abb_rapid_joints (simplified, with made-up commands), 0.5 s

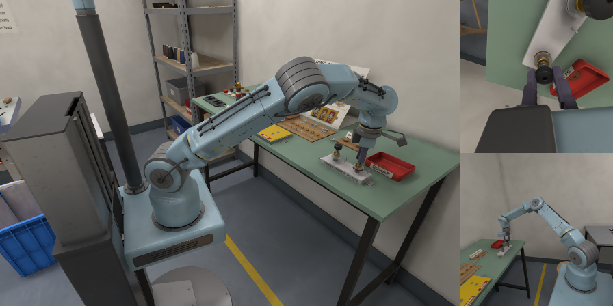R joints 32 51 41 74 -57 79 -151, 667 -109 935, 0 0 -100, 63 77 0, 24. Torso joints 483. Base. Camera 24 -607 1386, 29 81 -52, 93 -36 -3
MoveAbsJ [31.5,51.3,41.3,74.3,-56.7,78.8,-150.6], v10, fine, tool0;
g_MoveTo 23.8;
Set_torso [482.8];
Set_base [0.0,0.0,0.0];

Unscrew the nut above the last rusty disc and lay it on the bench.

MoveAbsJ [32.9,52.6,44.3,73.8,-59.9,80.2,-156.8], v30, fine, tool0;
g_MoveTo 36.0;
Set_base [0.1,0.0,0.0];
